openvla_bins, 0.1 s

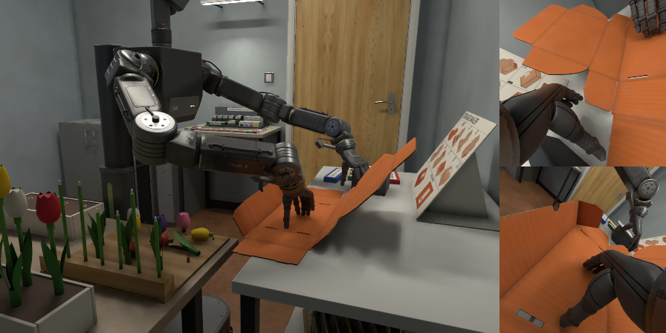R 116 136 959, 2 97 25, 45 -23 86, 81, tips 13 -11 102, 18 89 104, 4 90 105, -11 90 102, -24 88 86. L 326 62 1156, 2 99 16, -39 -13 91, 81, tips 13 10 103, 18 -88 105, 4 -89 106, -10 -90 102, -23 -88 86. Base. Camera 413, 0 -97 -23

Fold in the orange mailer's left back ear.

128 128 128 128 128 128 231 128 128 128 128 128 128 128 128 128 128 128 128 128 128 128 111 124 132 128 128 128 254 128 128 128 128 128 128 128 128 128 128 128 128 128 128 128 128 128 128
